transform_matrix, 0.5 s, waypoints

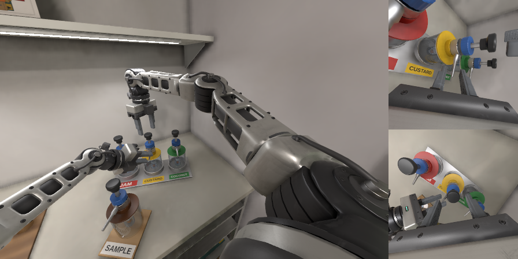R 588 -296 1103, 0 0 -100, 24 -97 0, 58. L 537 -248 1003, 13 -83 -54, -37 -54 75, 30. Base. Head -48 29. Camera 101 -67 1372, 59 -65 -48, -74 -67 0
right matrix: 0.970 0.243 -0.003 0.588 0.243 -0.970 0.001 -0.296 -0.003 -0.002 -1.000 1.103; gripper: 0.058
left matrix: 0.920 -0.370 0.128 0.537 -0.103 -0.543 -0.833 -0.248 0.378 0.753 -0.538 1.003; gripper: 0.030
base: 0.000 0.000 0.000
head: -0.834 0.500

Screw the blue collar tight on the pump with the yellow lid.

right matrix: 0.774 0.633 -0.003 0.587 0.633 -0.774 -0.001 -0.296 -0.003 -0.001 -1.000 1.075
left matrix: 0.920 -0.371 0.129 0.539 -0.102 -0.544 -0.833 -0.256 0.379 0.752 -0.539 0.997
